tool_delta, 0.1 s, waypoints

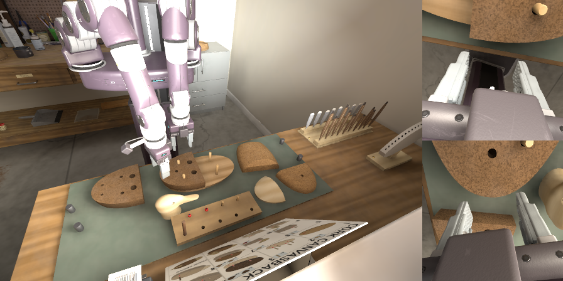R -160 534 457, -1 100 0, 63 1 -78, 60. L -103 557 608, -2 100 -2, -92 -2 -39, 60. Base. Camera 644, 3 65 76, 100 -4 0

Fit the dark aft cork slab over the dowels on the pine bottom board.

R489481498500500522500 L499500500500500500500 B500500500
